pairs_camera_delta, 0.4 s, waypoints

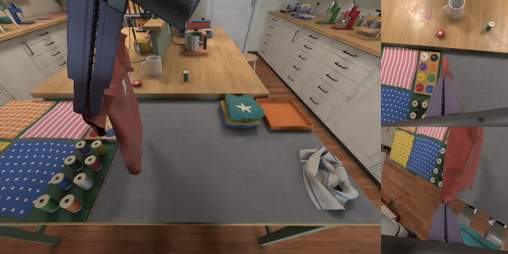R -123 -31 172, -48 69 55, 84 18 51, 3. L -205 -248 384, -14 44 89, 96 -14 22, 3. Base. Head 0 46. Camera 1257, 0 -70 -72

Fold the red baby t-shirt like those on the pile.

R: position x=-47 y=+5 z=+4 rotation rx=-6.7 ry=+4.1 rz=+5.8 grip=-3 | L: position x=-2 y=-1 z=+9 rotation rx=+0.1 ry=+5.2 rz=+6.7 grip=-3 | head pan=+0.0 tilt=+0.1
